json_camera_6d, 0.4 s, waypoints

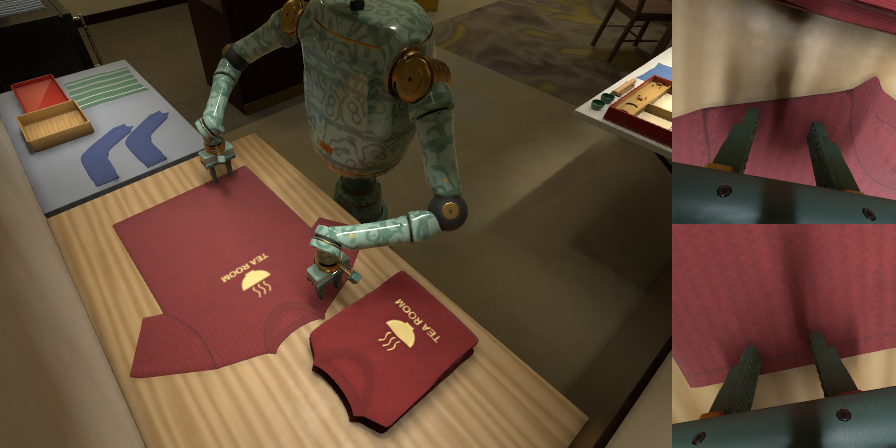R -410 -172 1432, -1 68 73, -78 45 -44, 47. L -20 184 1106, 0 68 73, -78 46 -43, 46. Base. Camera 949, 0 -68 -73
{"right": {"position": [-0.410, -0.172, 1.432], "rotation": [0.628, 0.573, -0.527, -0.778, 0.450, -0.438], "gripper": 0.047}, "left": {"position": [-0.020, 0.184, 1.106], "rotation": [0.630, 0.572, -0.526, -0.777, 0.460, -0.431], "gripper": 0.046}, "base": [0.000, 0.000, 0.000]}

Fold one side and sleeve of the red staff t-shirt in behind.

{"right": {"position": [-0.410, -0.168, 1.436], "rotation": [0.635, 0.564, -0.528, -0.772, 0.457, -0.441], "gripper": 0.047}, "left": {"position": [-0.019, 0.187, 1.110], "rotation": [0.626, 0.569, -0.533, -0.780, 0.457, -0.427], "gripper": 0.046}, "base": [0.000, 0.000, -0.001]}
